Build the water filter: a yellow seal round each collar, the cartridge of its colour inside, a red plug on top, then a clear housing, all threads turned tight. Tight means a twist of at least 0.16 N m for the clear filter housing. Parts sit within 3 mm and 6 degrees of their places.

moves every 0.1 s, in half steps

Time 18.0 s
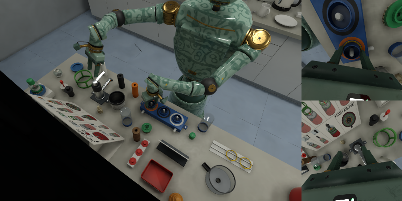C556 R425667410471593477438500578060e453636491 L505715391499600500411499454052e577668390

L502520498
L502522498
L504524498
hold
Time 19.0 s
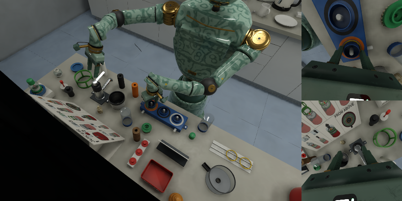C556 R424668410471593477438500578060e453636491 L505712390500600500411500454052e577667389

L535448477498494504500
L559450460496490506500
L576454444496488506481
L586458438496488506500
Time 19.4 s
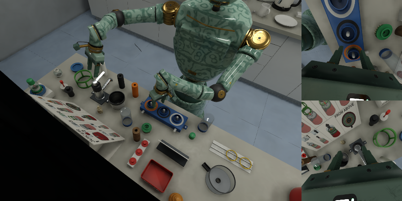C556 R425667410471593476438500578060e453636491 L514703384496600498414496449052e588668378

L590458440494488506464
L590458442494488506500e594470427
L590460442496488504500
L592460441496488504500
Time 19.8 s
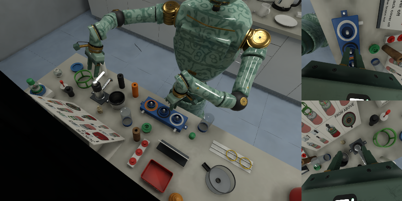C556 R425667410471593476438500578060e453636491 L535693370491599493420488441013e608663363

L594460441496488504500
L594464441496490504500e599480471
L596468443496490504500e600486483
L599474445494488504500e602488491
